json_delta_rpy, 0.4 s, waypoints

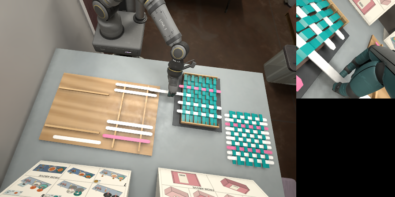R 442 373 39, -5 -1 -100, 100 -4 -5, 5, tips 13 26 105, 13 52 105, 6 36 61. Base. Camera 717 257 690, -33 1 -94, -10 99 5

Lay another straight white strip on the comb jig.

{"arm": {"position": {"x": 1.5, "y": 36.3, "z": -0.5}, "rotation": {"roll": 0.2, "pitch": 0.0, "yaw": 0.1}, "grip": 0.04, "thumb": {"thumb_x": 0.0, "thumb_y": 0.9, "thumb_z": -0.4}, "index": {"index_x": 0.1, "index_y": -1.0, "index_z": -0.6}, "middle": {"middle_x": 0.0, "middle_y": -0.1, "middle_z": -0.2}}, "base": {"forward": 0.0, "left": 0.1, "turn_left": 0.0}}
